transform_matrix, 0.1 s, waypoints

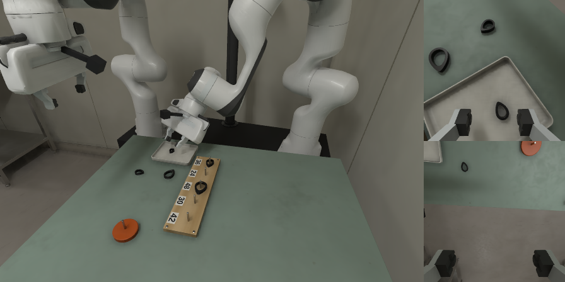R 558 -199 1153, 0 0 -100, 99 15 0, 80. L 313 -90 902, 62 -34 -71, -48 -88 0, 47. Camera 904 251 1327, -80 -27 -54, -31 95 -1
right matrix: -0.152 0.988 0.002 0.558 0.988 0.152 0.004 -0.199 0.004 0.003 -1.000 1.153; gripper: 0.080
left matrix: 0.626 -0.476 0.618 0.313 -0.335 -0.880 -0.337 -0.090 0.704 0.004 -0.710 0.902; gripper: 0.047

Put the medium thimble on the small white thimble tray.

right matrix: -0.153 0.988 0.003 0.558 0.988 0.153 0.004 -0.200 0.003 0.003 -1.000 1.153
left matrix: 0.619 -0.487 0.617 0.316 -0.342 -0.874 -0.346 -0.074 0.707 0.003 -0.707 0.914
